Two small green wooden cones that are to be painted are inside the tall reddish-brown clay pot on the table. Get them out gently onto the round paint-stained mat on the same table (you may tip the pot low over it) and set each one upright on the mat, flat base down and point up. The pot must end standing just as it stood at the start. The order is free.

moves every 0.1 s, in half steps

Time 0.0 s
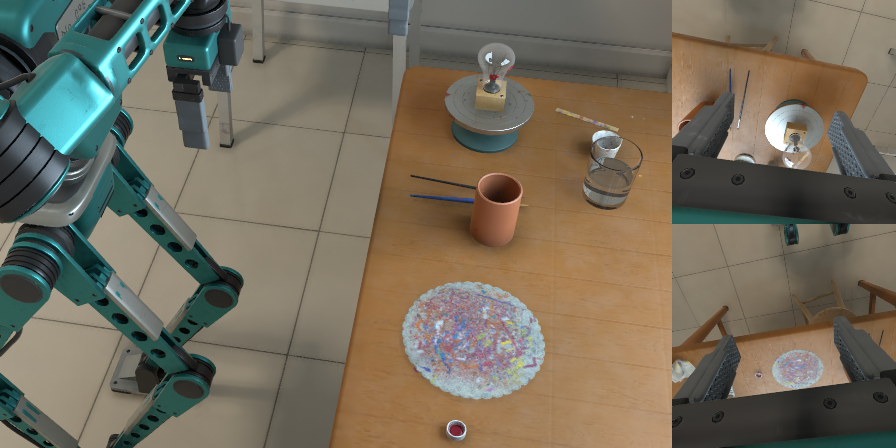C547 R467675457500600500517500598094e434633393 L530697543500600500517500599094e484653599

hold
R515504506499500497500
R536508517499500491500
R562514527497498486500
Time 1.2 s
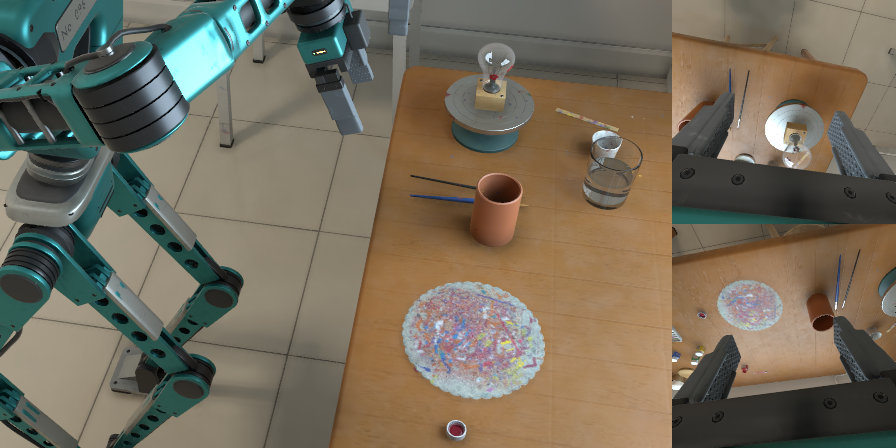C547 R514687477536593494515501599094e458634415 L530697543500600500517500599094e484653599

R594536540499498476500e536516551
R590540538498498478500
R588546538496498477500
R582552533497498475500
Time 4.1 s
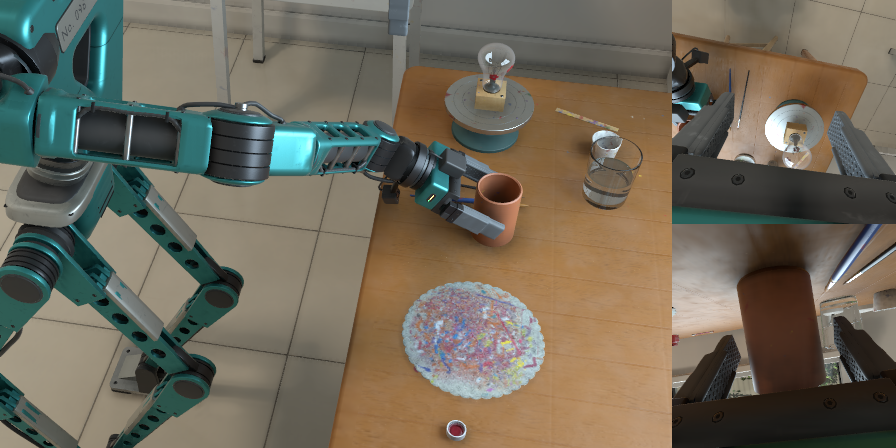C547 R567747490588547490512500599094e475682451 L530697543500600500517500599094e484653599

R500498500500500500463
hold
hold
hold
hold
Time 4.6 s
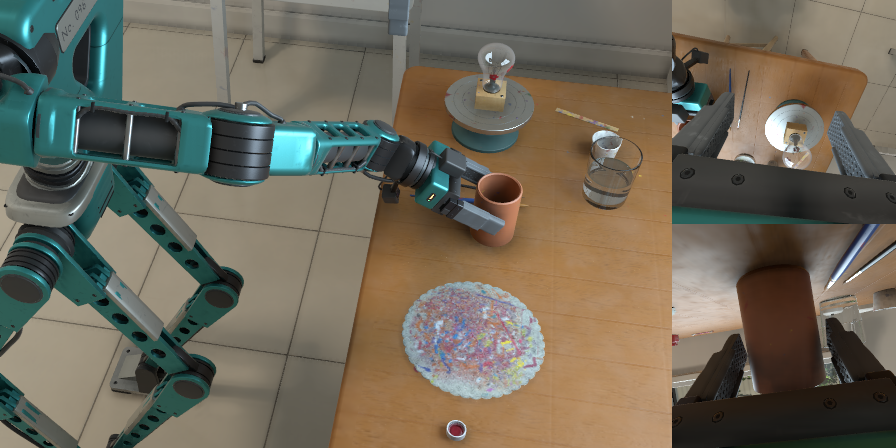C547 R567747490588547490512500599075e475682451 L530697543500600500517500599094e484653599

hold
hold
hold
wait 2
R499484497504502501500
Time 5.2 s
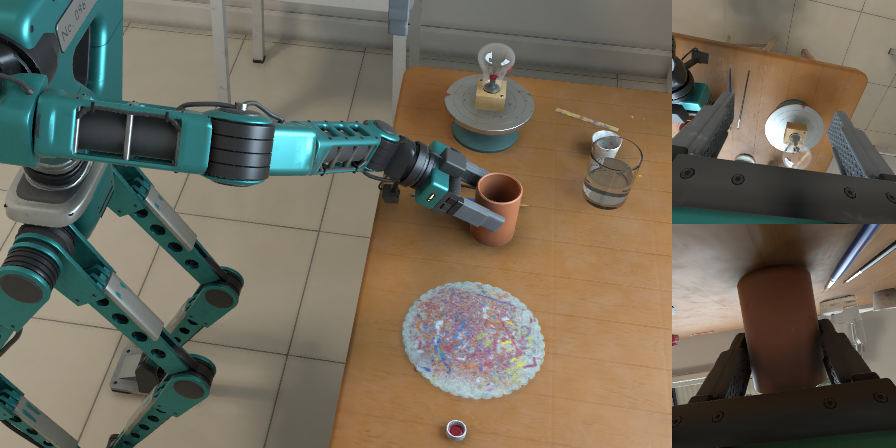C547 R567747490588547490512500599066e475682451 L530697543500600500517500599094e484653599

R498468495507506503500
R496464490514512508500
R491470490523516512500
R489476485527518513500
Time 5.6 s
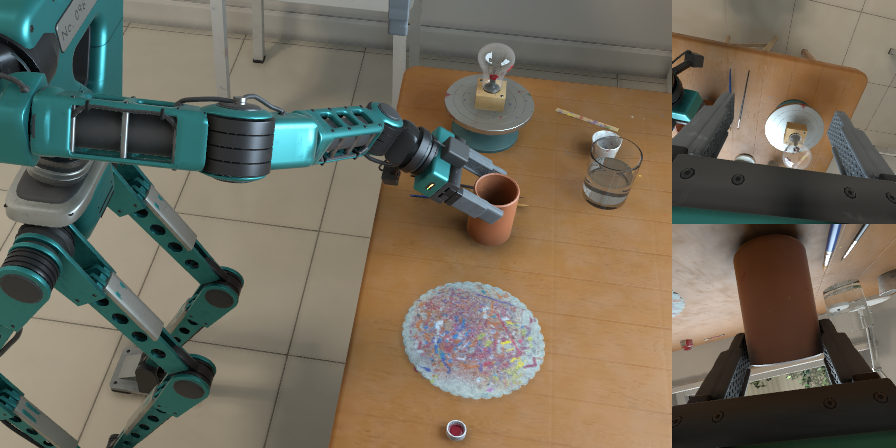C547 R566740488584553488520489597067e476676447 L530697543500600500517500599094e484653599

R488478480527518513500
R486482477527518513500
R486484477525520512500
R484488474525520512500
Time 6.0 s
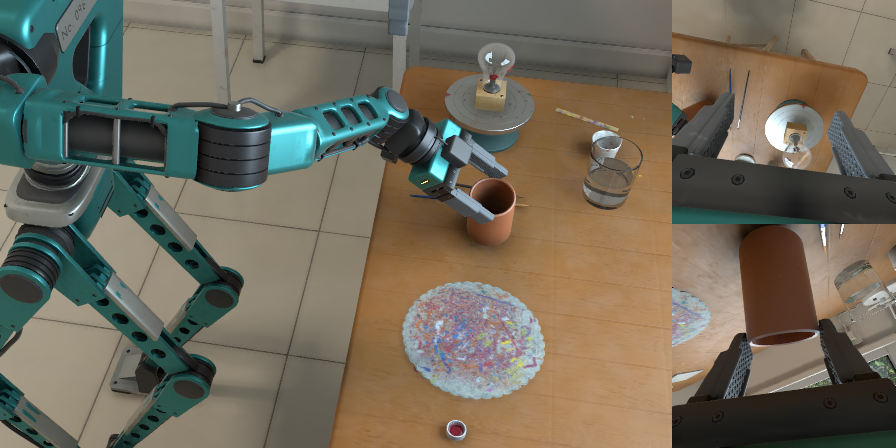C547 R563736484577563489536473589068e475672439 L530697543500600500517500599094e484653599

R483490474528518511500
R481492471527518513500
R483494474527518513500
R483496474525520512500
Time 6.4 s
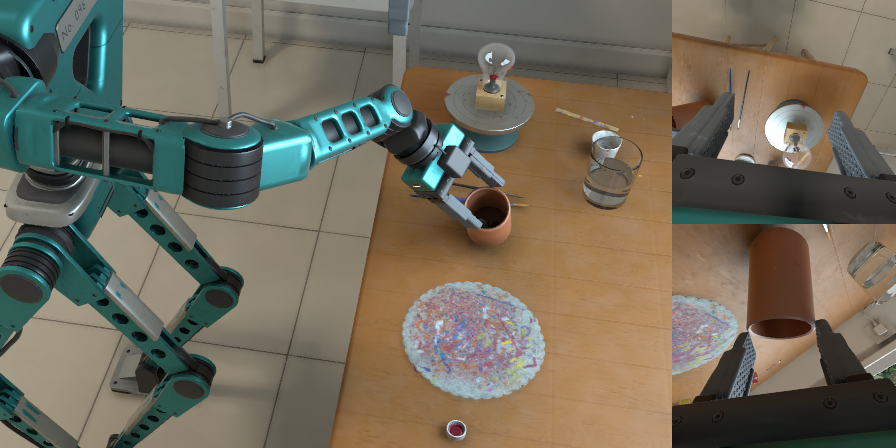C547 R559734478569572493551459576057e473670430 L530697543500600500517500599094e484653599

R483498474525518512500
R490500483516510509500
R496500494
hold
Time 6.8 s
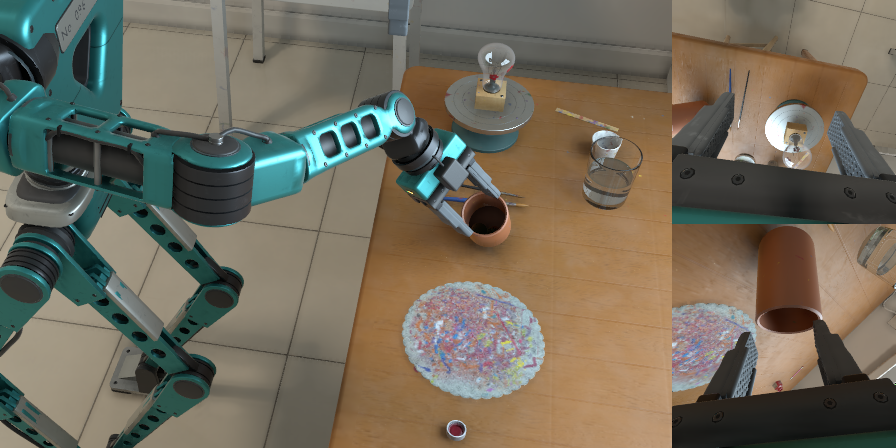C547 R556734474564577496559454566057e472670425 L530697543500600500517500599094e484653599

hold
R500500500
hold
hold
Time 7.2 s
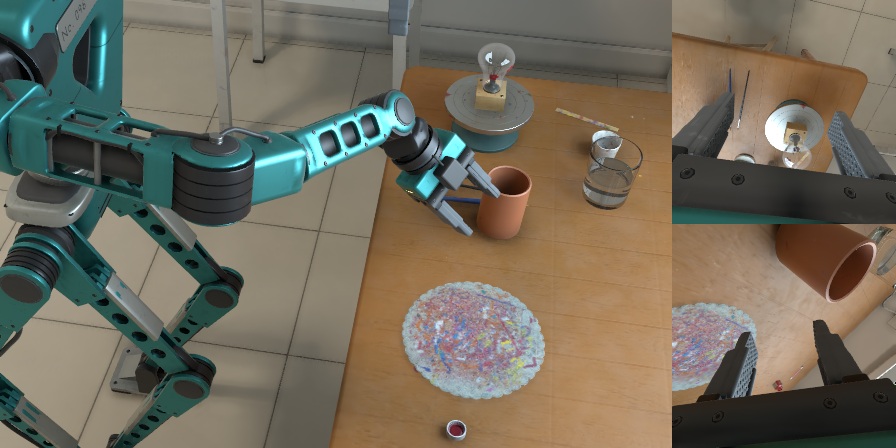C547 R556734474564577496559454566057e472670425 L530697543500600500517500599094e484653599

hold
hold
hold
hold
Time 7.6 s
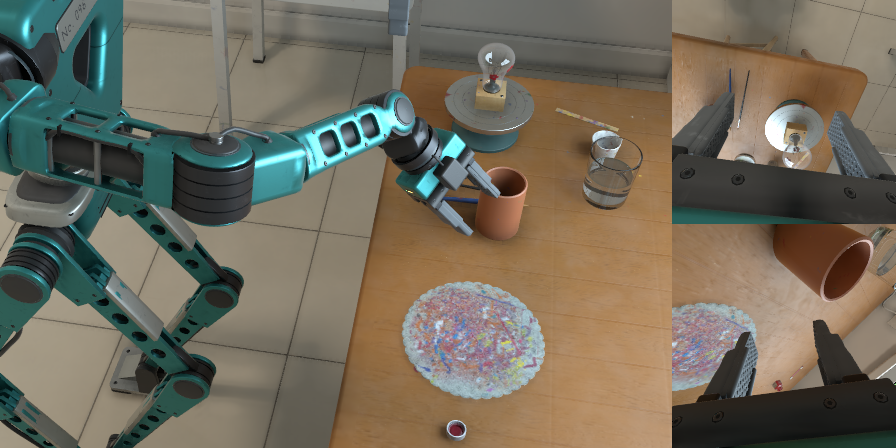C547 R556734474564577496559454566057e472670425 L530697543500600500517500599094e484653599

R498494506496494500537
R495490513489488500500
R494486519483482500500
R495482524478478500500
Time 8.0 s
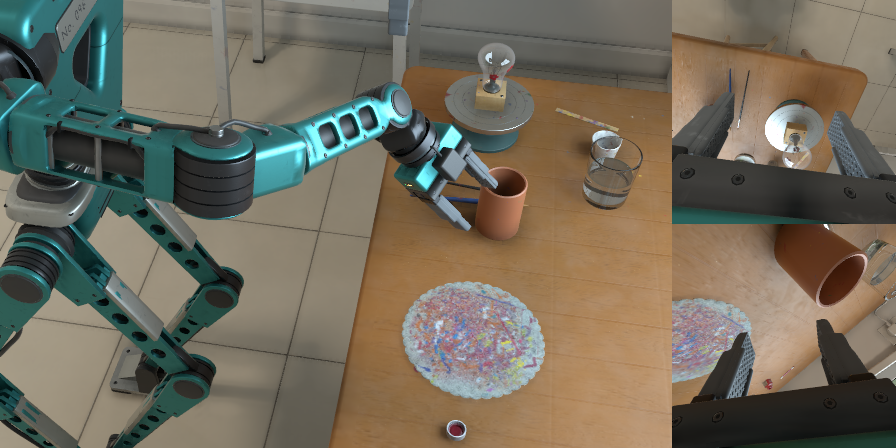C547 R555732477565576495553459574068e472668427 L530697543500600500517500599094e484653599

R493480527477476499500
R493482529477476499500
R496484531477476499500
R496486531475476499500
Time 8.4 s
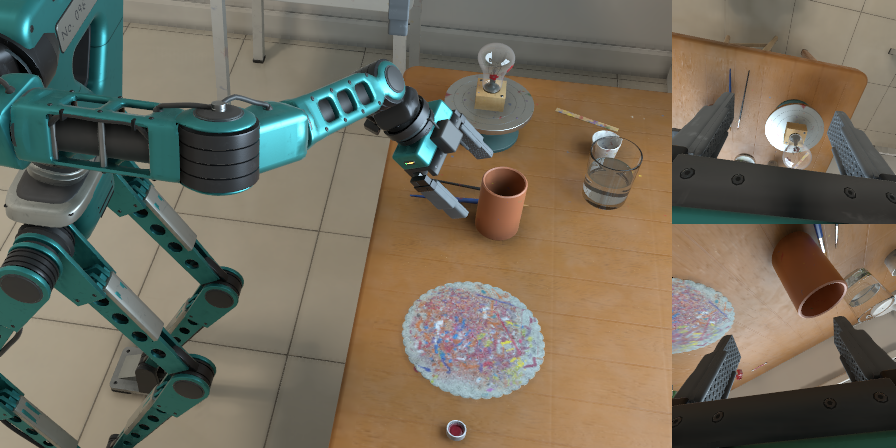C547 R554728483566575494538474589094e474664432 L530697543500600500517500599094e484653599

R498486532475476499500
R500488532477476499500
R500490532478478500500
R501490530479478498500
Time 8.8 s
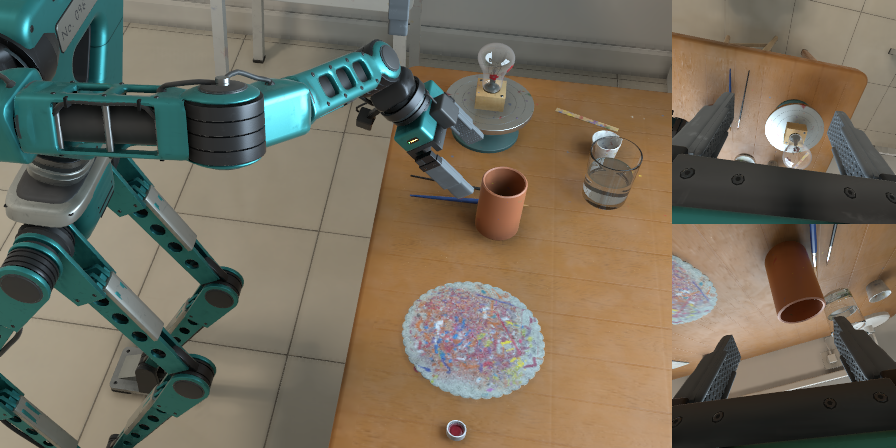C547 R554725490568573492521491597094e475661438 L530697543500600500517500599094e484653599

R501494529484484498500
R502496522489490500500
R501498513496494500500
hold
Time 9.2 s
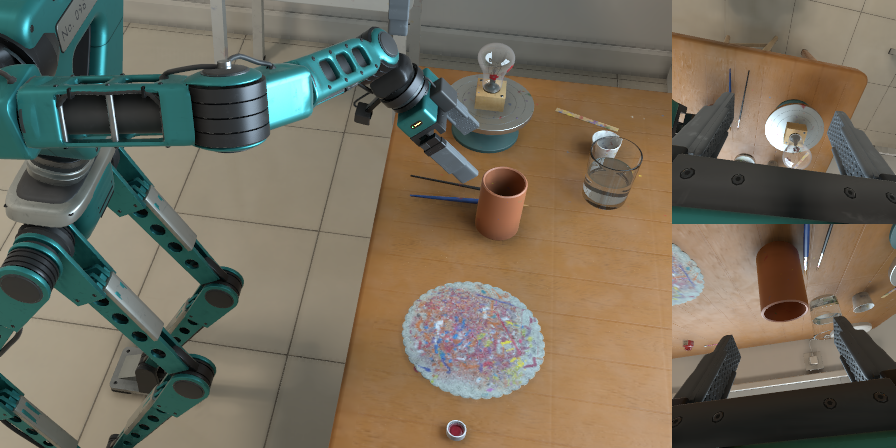C547 R554724495569572492512500599094e475660443 L530697543500600500517500599094e484653599

hold
hold
R507518499499500493500
R516538498498500484500
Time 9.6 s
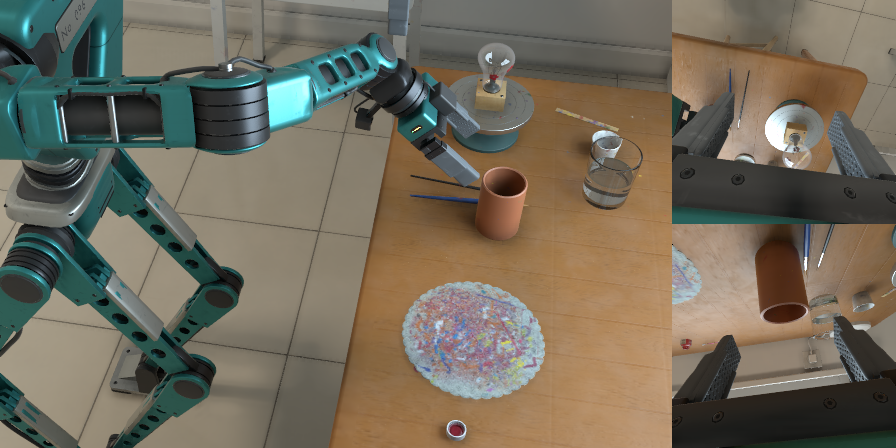C547 R555727495572569492511500599094e475661443 L530697543500600500517500599094e484653599

R522556498498502478500
R527562498498502473500
R529560499499500471500
R531554497498498473500
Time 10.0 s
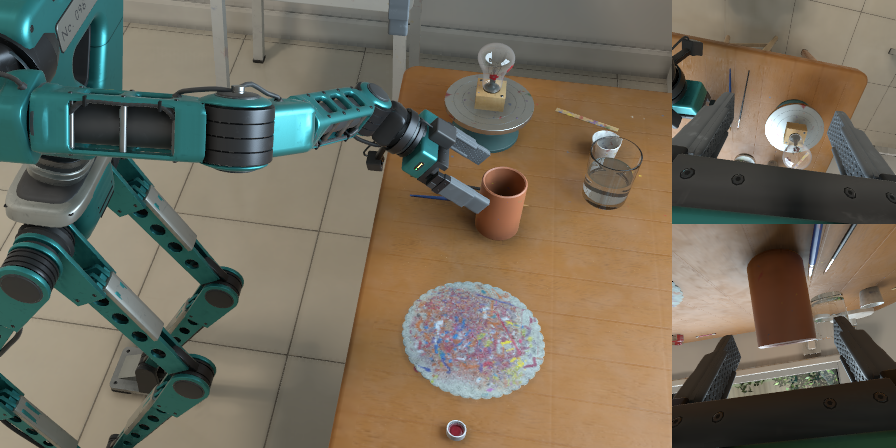C547 R561740494584554490512499599094e476673448 L530697543500600500517500599094e484653599

R531542497497498481500
R532532496498500488500
R530524495
R525518497
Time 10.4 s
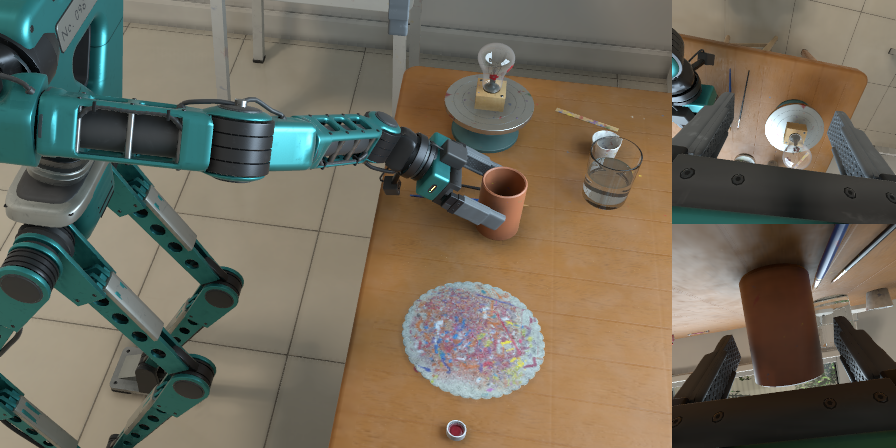C547 R568747493588547490512500599094e475683454 L530697543500600500517500599094e484653599

R514508497
hold
hold
R500500500500500500463
hold
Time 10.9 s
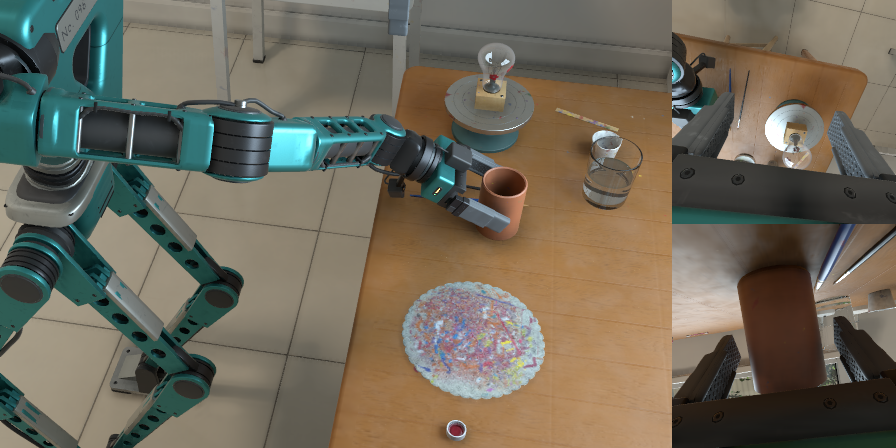C547 R569747493588547490511500599094e474684455 L530697543500600500517500599094e484653599

hold
hold
hold
hold
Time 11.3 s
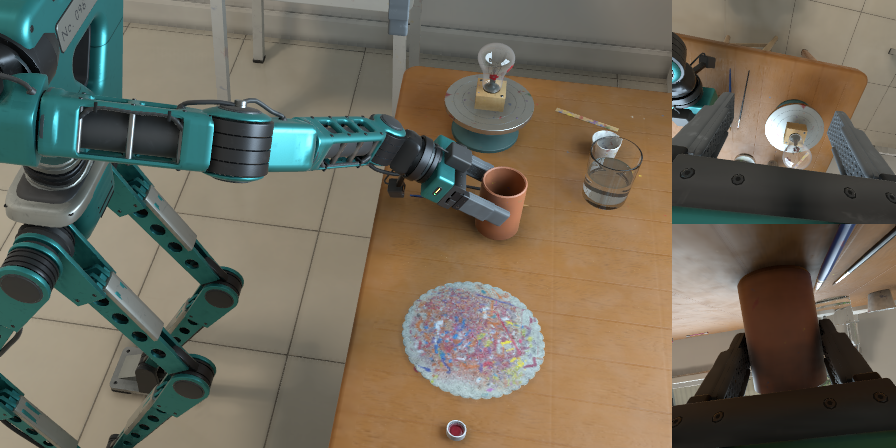C547 R569747493588547490511500599068e474684455 L530697543500600500517500599094e484653599

hold
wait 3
R499482497504502501500
R496466494507506503500
R494460487515512506500
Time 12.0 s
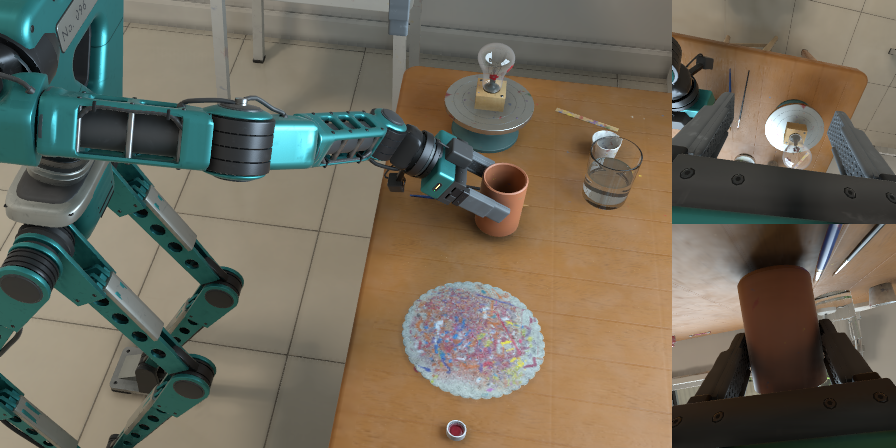C547 R569744493587549489514497599067e475681453 L530697543500600500517500599094e484653599

R491468486524516510500
R488472480525518512500
R486476477525520512500
R484480474527520513500
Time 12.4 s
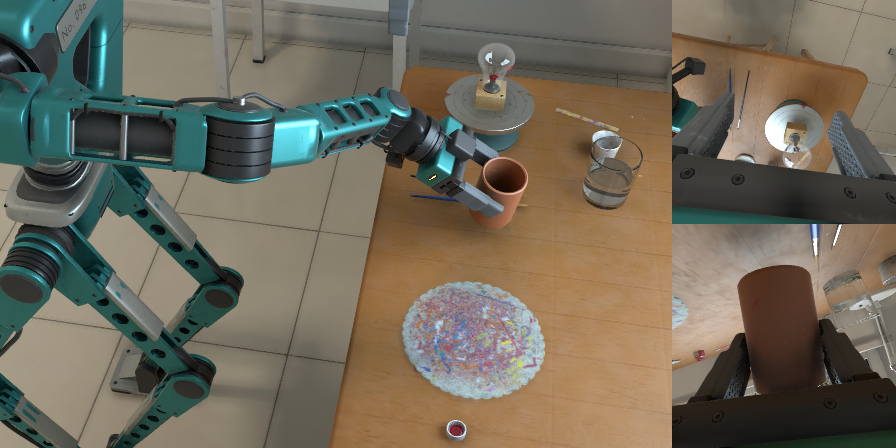C547 R566738489580558488528481594067e476676446 L530697543500600500517500599094e484653599

R483484474528518511500
R481486473526518510500
R481488473525518512500
R481492471527518513500
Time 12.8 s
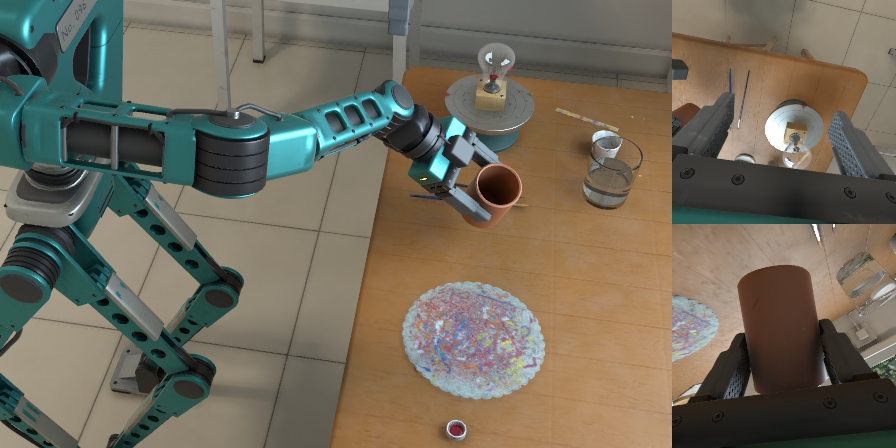C547 R562735483573568490543465583067e475672437 L530697543500600500517500599094e484653599

R481494471527520513500
R480496470527520513500
R480498470527518513500
R480500470526518510500
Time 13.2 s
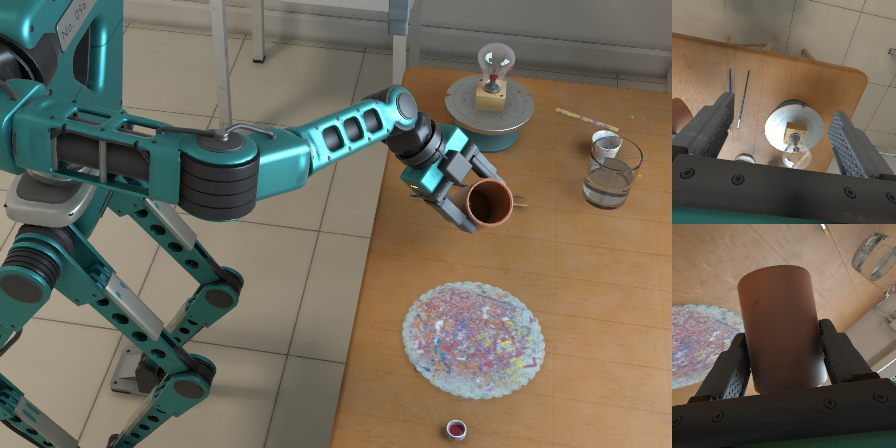C547 R557734476565576495558454567067e472672427 L530697543500600500517500599094e484653599

R481500471526518510500
R479500472527518513500
R479502472527520513500
R480504470525520512500
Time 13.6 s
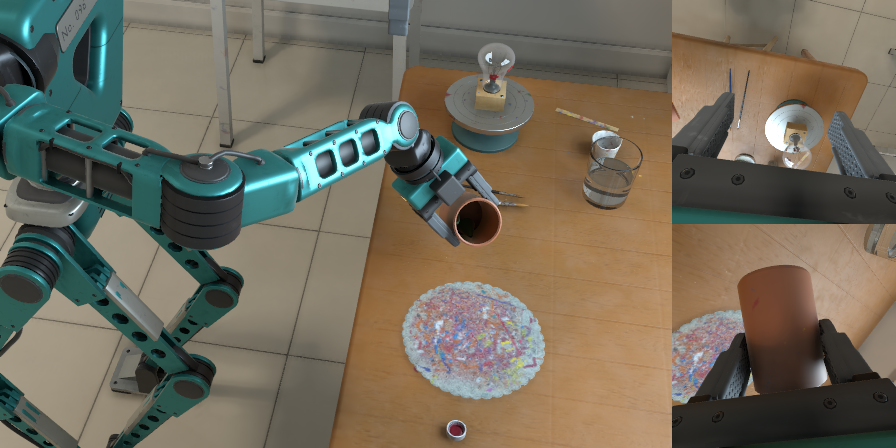C547 R553734469557582503572448547067e469673419 L530697543500600500517500599094e484653599

R481504471525518512500
R481506473527518513500
R481506473527518513500
R481508473526518510500
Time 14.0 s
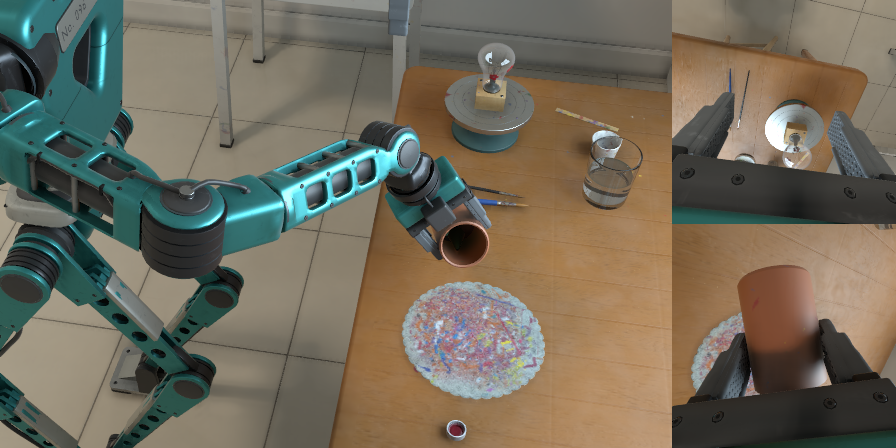C547 R548735463550586512582449525067e464675411 L530697543500600500517500599094e484653599

R482512475524518510500
R487512484520514510500
R493510491514510508500
R498506495507506503500
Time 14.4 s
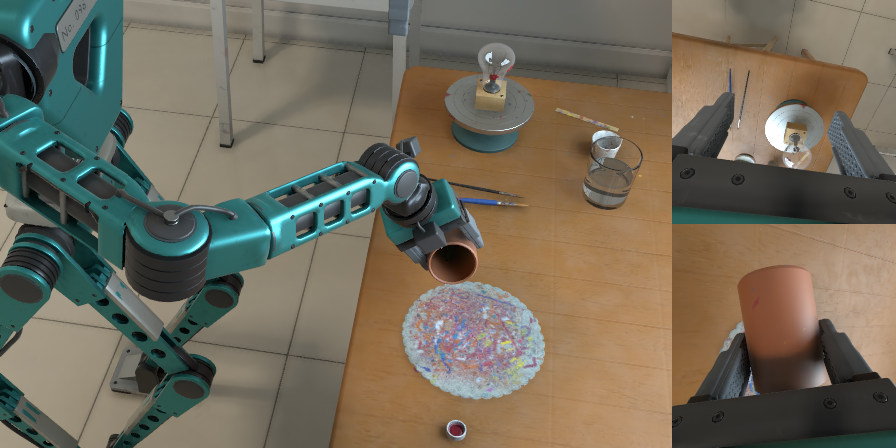C547 R545738459546587520587452509067e461678406 L530697543500600500517500599094e484653599

R499502497
hold
hold
R500512500513500499500
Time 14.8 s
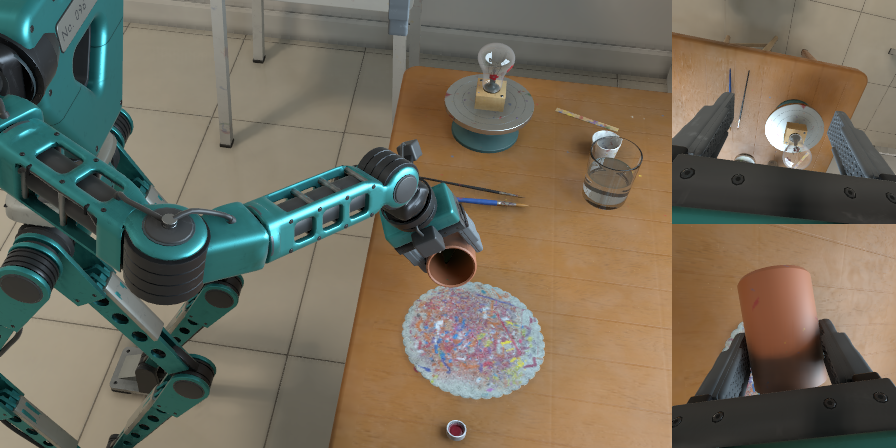C547 R545739459546586522587452507067e461678406 L530697543500600500517500599094e484653599

R499526497524500499500
R499534493529498499500
R500532494531498497500
R500530494529500497500
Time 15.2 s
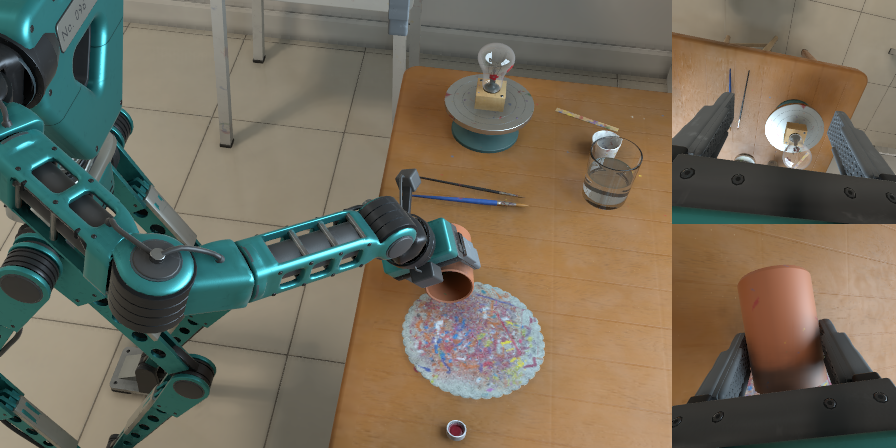C547 R545746458547578541587450496067e456687403 L530697543500600500517500599094e484653599

R499526493527502498500
R499518493527500498500
R499512493527500498500
R500504494525500497500
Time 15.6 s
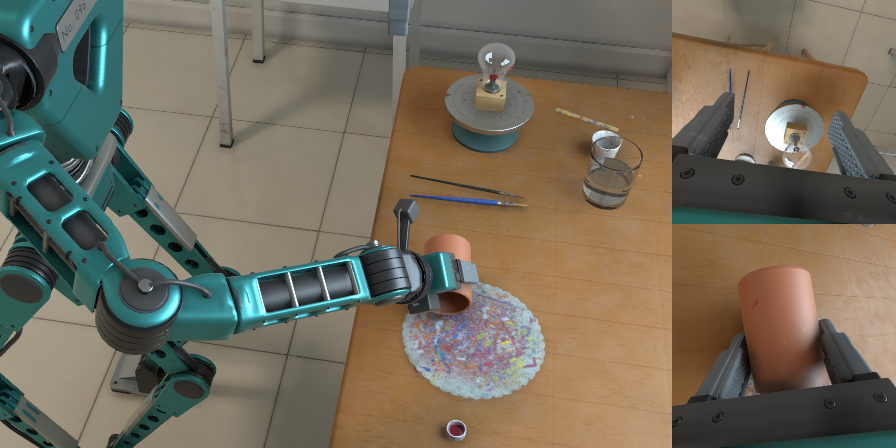C547 R545750456548568556586451486067e451695402 L530697543500600500517500599094e484653599

R500500496522500498500
R500498500522500500500
R500496504520500499500
R500496506518500499500
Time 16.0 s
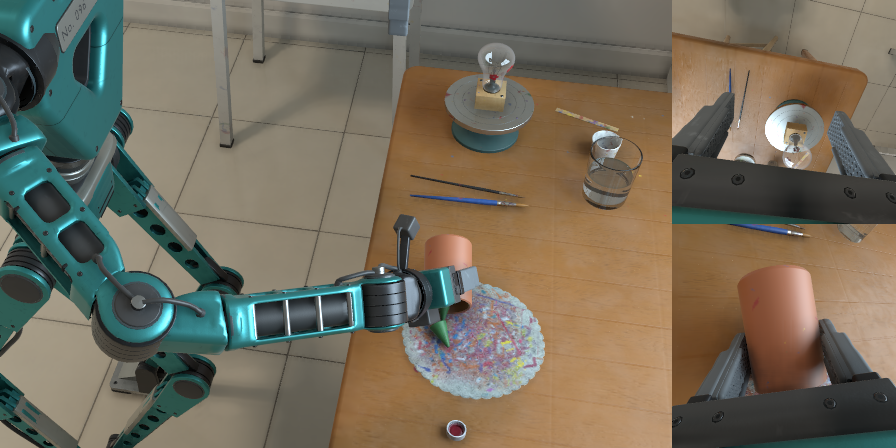C547 R545750456549558566585453478067e449701402 L530697543500600500517500599094e484653599

R500496506518500499500
R501496509516500498500
R502494512514500497500
R499496513513500499500
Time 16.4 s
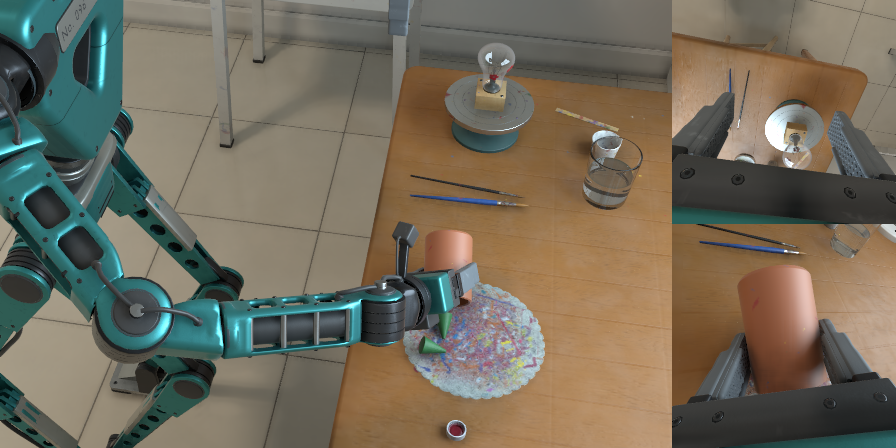C547 R545749458550549572585454473067e448705404 L530697543500600500517500599094e484653599

R500496511513500499500
R501496513513500501500
R500494515511500500500
R500496515509500499500
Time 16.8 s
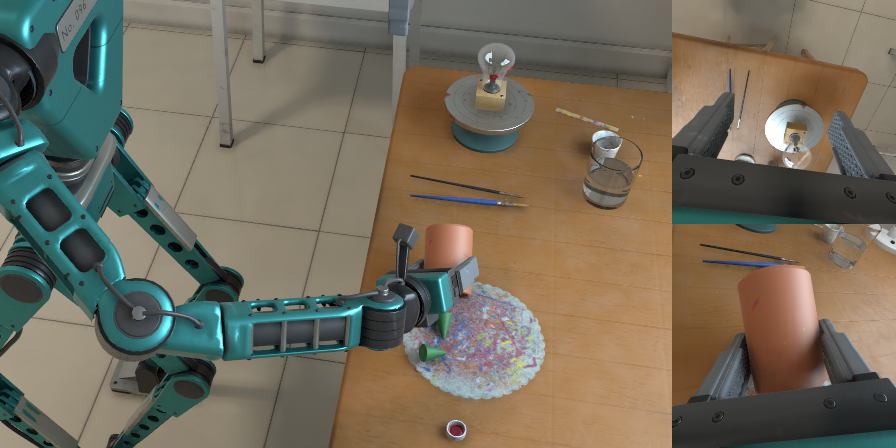C547 R545748461550542576585457469067e448708407 L530697543500600500517500599094e484653599

R500496515509500499500
R501496513
R500498511
R500498506
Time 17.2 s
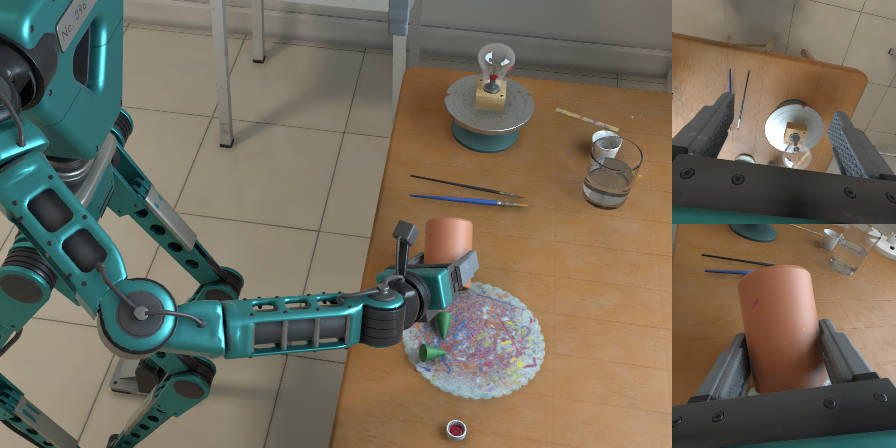C547 R546748464550540577585458467067e448709408 L530697543500600500517500599094e484653599

hold
hold
hold
R500494500493498495500
R500488500485494490500
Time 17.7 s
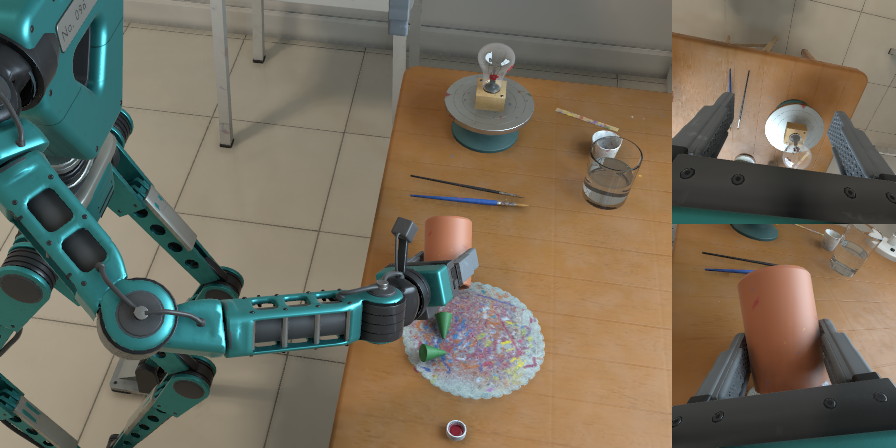C547 R546747464550542576584454470067e448709407 L530697543500600500517500599094e484653599

R502480501477492487500
R502478501474490485500
R504476501473490483500
R504478506471490482500
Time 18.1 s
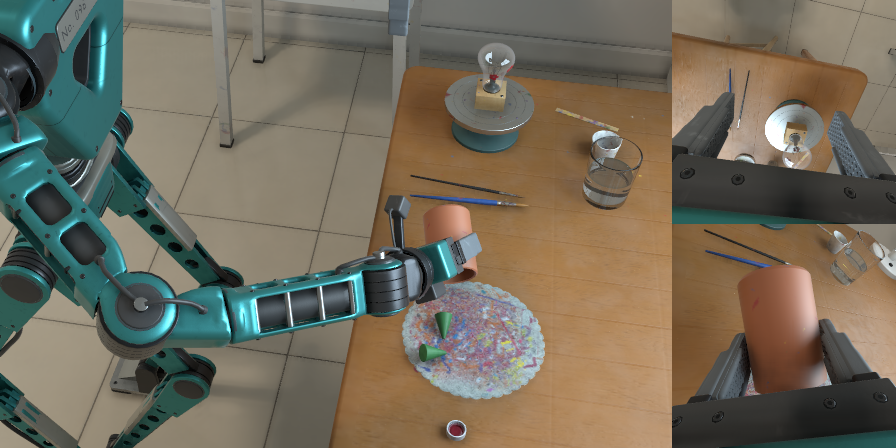C547 R546743465550551570579440487067e449703404 L530697543500600500517500599094e484653599

R505480509471488482500
R508480507471488482500
R509480510471490482500e519462497
R510480513471490482500
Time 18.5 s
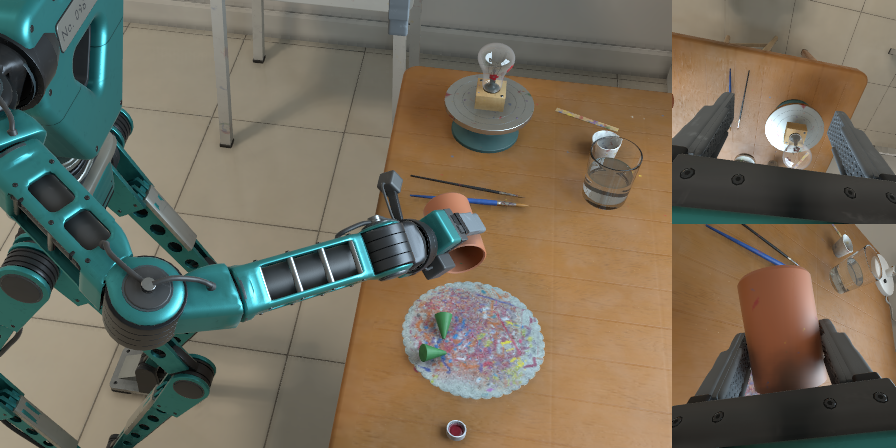C547 R548738467552559561570429509067e453696403 L530697543500600500517500599094e484653599

R511484515470490484500
R510486517470488484500
R513486516471488482500
R513488516471490482500
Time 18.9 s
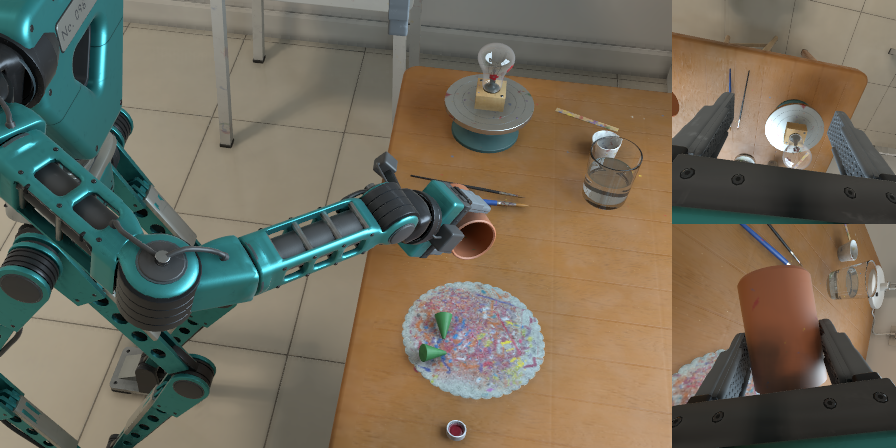C547 R551735470556566551558426532067e457689405 L530697543500600500517500599094e484653599

R514490519471490482500
R514492519471490482500
R514494519471488482500
R514494519470488484500
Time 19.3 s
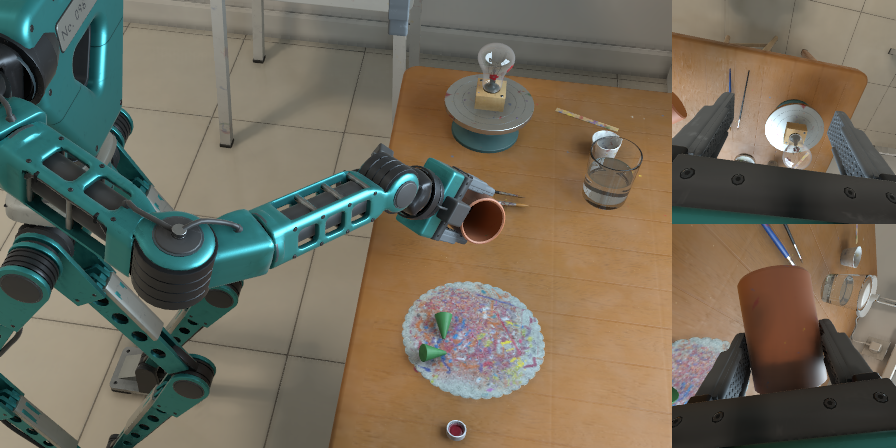C547 R554734475561568540544429554067e461685409 L530697543500600500517500599094e484653599

R514496519472490484500
R513496520473490483500
R514498519471490482500
R516498519471490482500
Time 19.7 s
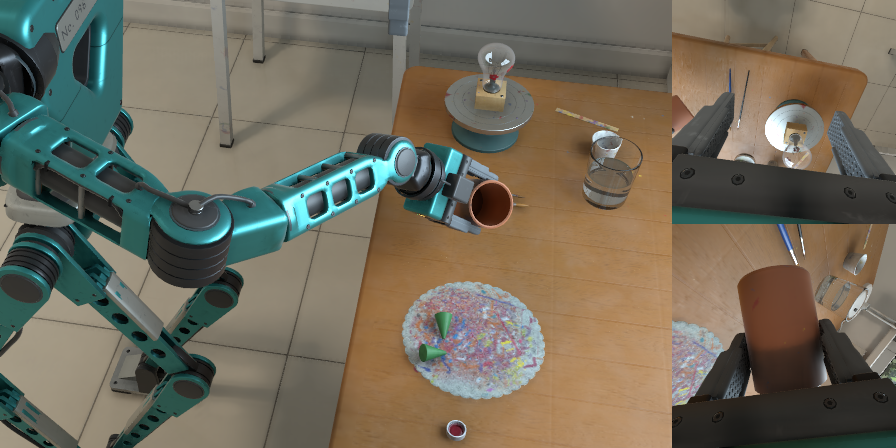C547 R558733479567568530530438572067e465682415 L530697543500600500517500599094e484653599

R515502521471488482500
R513504520471488482500
R514504519471490482500
R514504519471490482500
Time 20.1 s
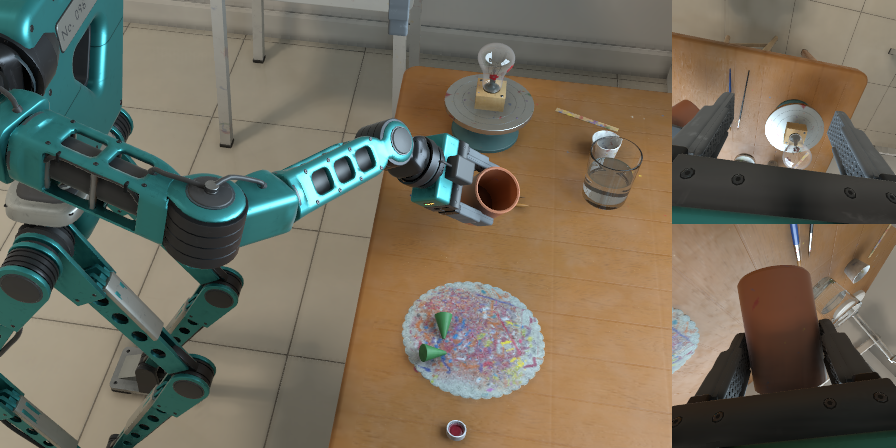C547 R561735483574564520516454587067e469682421 L530697543500600500517500599094e484653599

R514508519470490484500
R513510516470490484500
R511512515471488482500
R511512515471488482500
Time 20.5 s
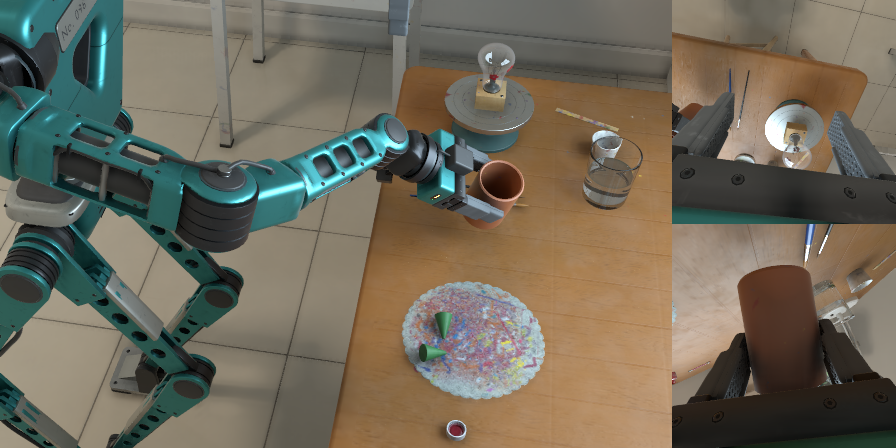C547 R564737487581557513503474597067e471683428 L530697543500600500517500599094e484653599

R511516515471490482500
R510516513471490482500
R506516511474490485500e508504529
R503518508479492487500e516476536
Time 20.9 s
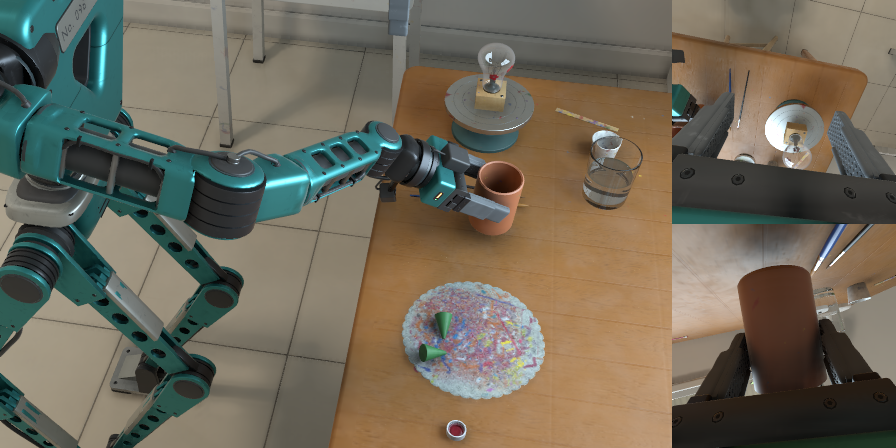C547 R566741490587549508494495600067e472685435 L530697543500600500517500599094e484653599

R504524506488496493500e514468540
R504528501494498498500e509478536
R502526501e506490528
R500516500e505496519
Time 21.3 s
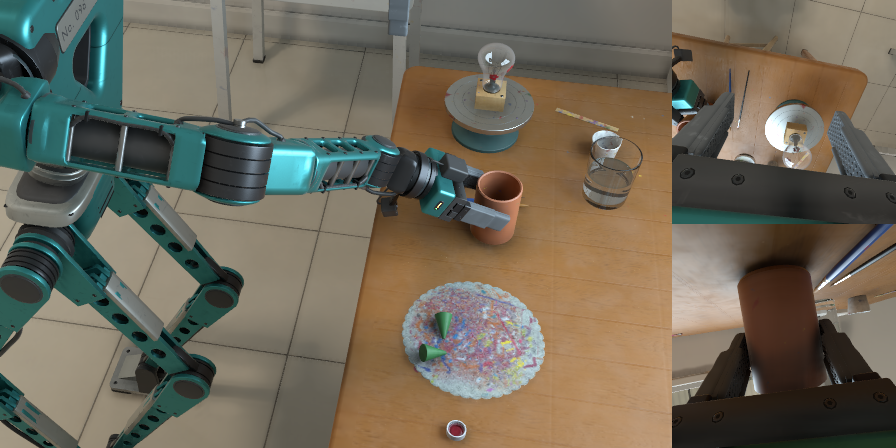C547 R567747490588547507492500600067e475681442 L530697543500600500517500599094e484653599

R500508500e501496509
hold
hold
R497500501
hold
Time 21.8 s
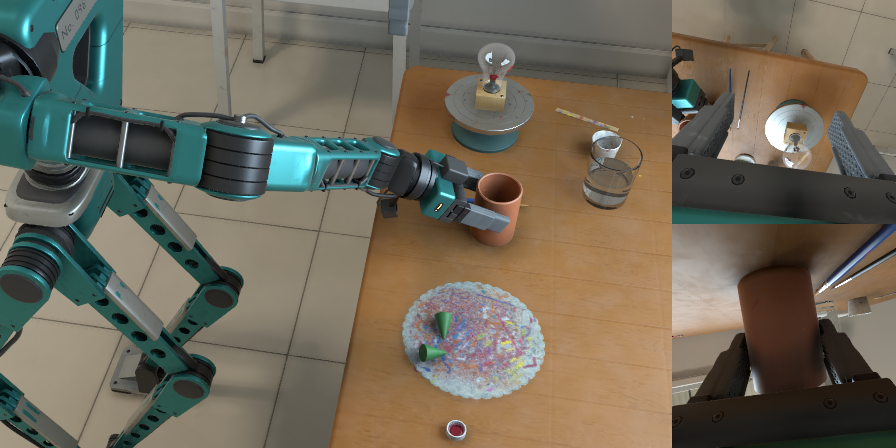C547 R567747490588547507492500600067e475680444 L530697543500600500517500599094e484653599

R500500500500500500521
hold
hold
hold
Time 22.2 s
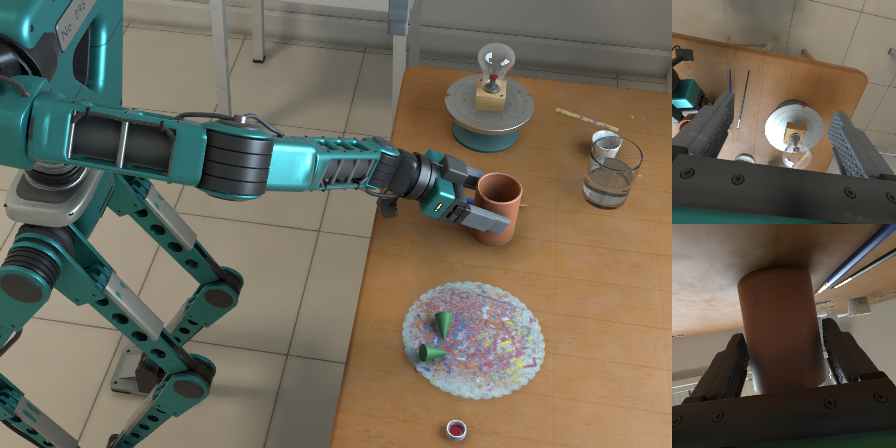C547 R567747490588547507492500600078e475680444 L530697543500600500517500599094e484653599

hold
hold
R496498499
R486480499
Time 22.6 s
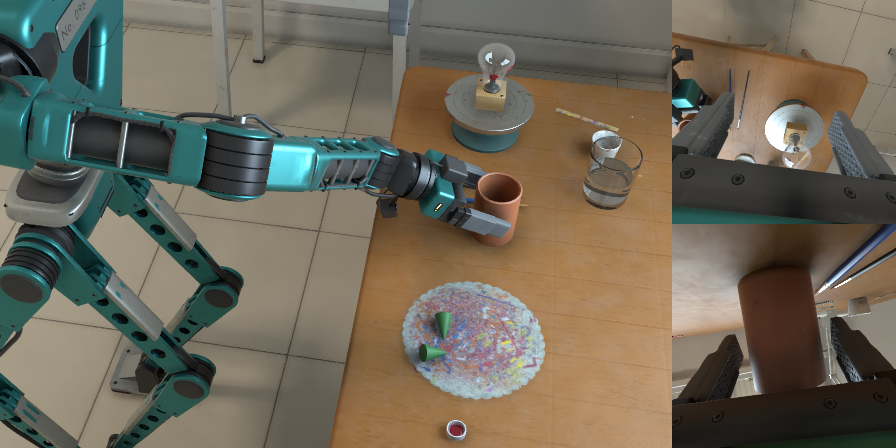C547 R566747490588547507492500600088e475680443 L530697543500600500517500599094e484653599

R474458496
R467442491497500507500
R463436485494498519500
R463440470491498529500
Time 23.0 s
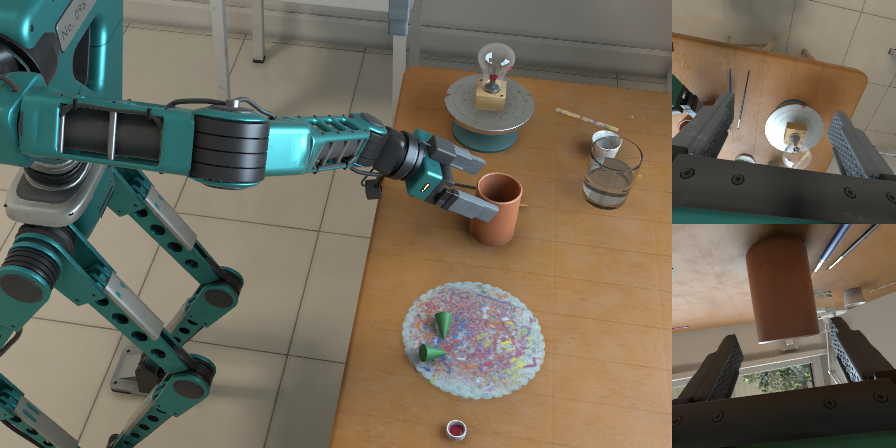C547 R559736488585553507492501600088e475666436 L530697543500600500517500599094e484653599

R464448455488498534500e482410465
R467460442490498537500e478440452
R471472432490496537460e477466445
R473486422488496536460e478476452
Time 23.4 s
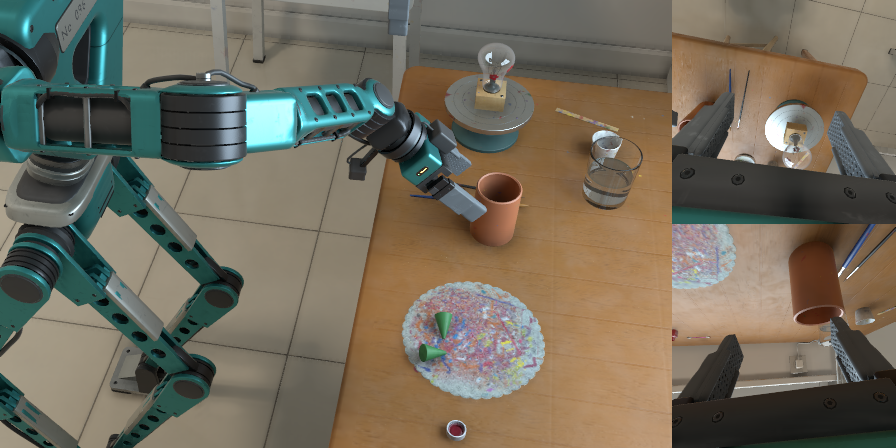C547 R552726476568574503489507599088e470653426 L530697543500600500517500599094e484653599

R472494420488496536460
R474502419488496536460
R475506417486496535466
R473514418486496535500
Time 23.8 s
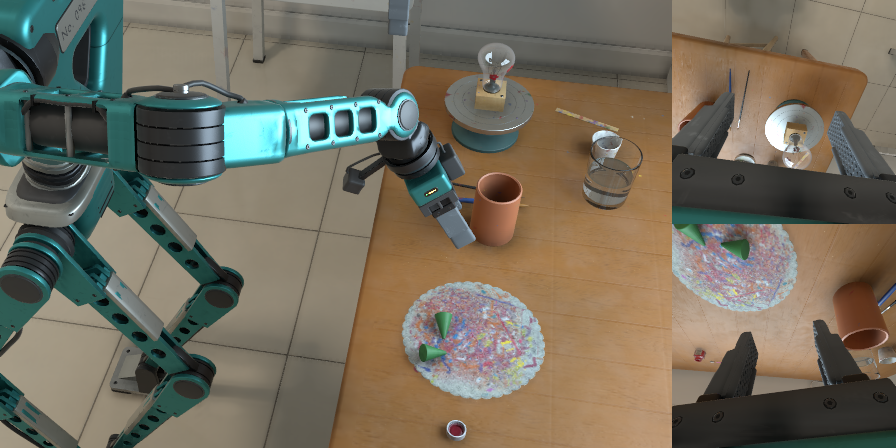C547 R546726458545589497483512598052e466650418 L530697543500600500517500599094e484653599

R474520421486496535500
R476528421484496535500
R477534424485496533500
R477544433483498532500
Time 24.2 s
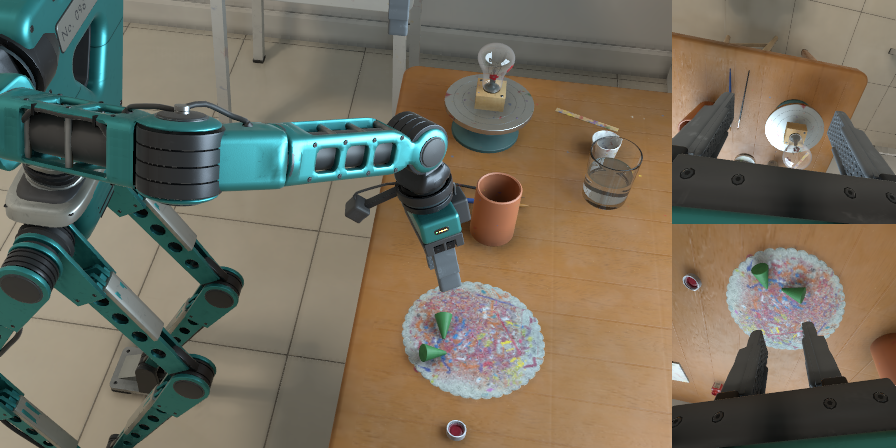C547 R540732441521597488476517596036e466655416 L530697543500600500517500599094e484653599

R480550442484498530500
R489552463490498520500e512546513
R495546481494498509500e510540508
R497528492e504524501
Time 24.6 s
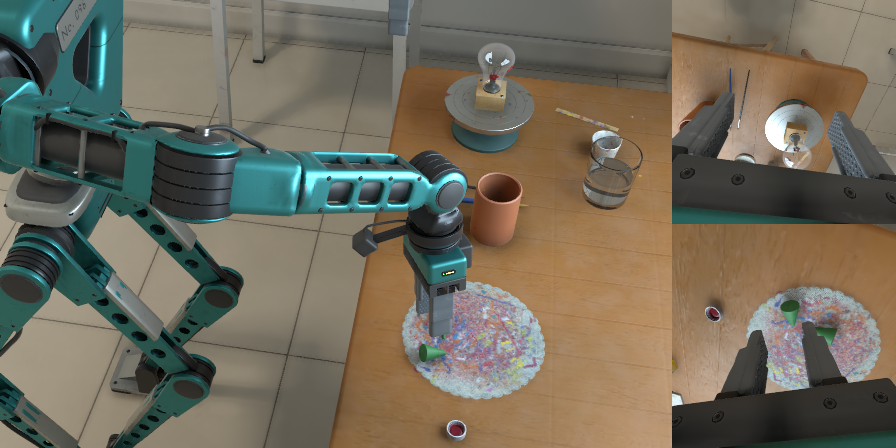C547 R537743432505598480472521594036e469664419 L530697542500600500517500599094e484653599

Re502504501
hold
R502498501500500500500
hold
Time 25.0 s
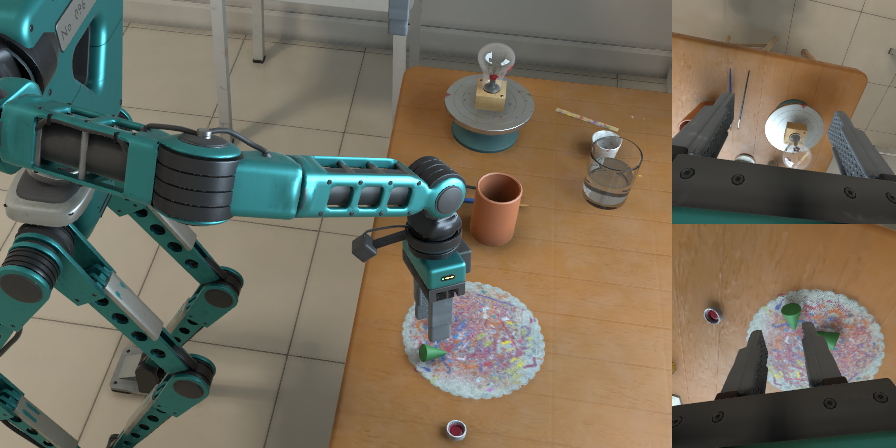C547 R537744431506598479471521593036e469664419 L530697543500600500517500599094e484653599

hold
R500516500
R501532498500502500500
R501538498
